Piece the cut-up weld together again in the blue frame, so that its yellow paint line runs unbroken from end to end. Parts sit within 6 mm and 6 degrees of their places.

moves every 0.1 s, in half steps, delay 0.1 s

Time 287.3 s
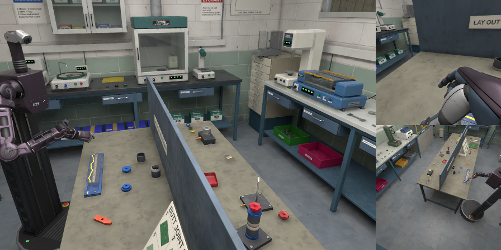C523 R340677618483574565597500525046t512499605i512578606m505537562r492534555l482533550e275658541

B468563499
B469562499
R503500500 B469560499
B471556499
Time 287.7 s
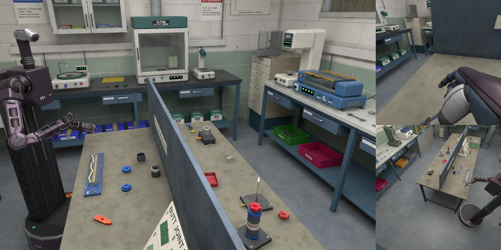C523 R335677648483574565597500525046t512499605i512578606m505537562r492534555l482533550e269658570

B472553499
B474549499
B477545499
B480540499
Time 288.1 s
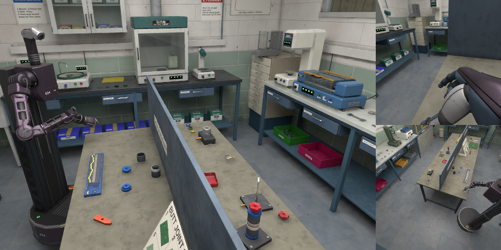C523 R330677671484574565597500525046t512499605i512578606m505537562r492534555l482533550e264658594

B482535499
B484530499
B487525499
B490519500
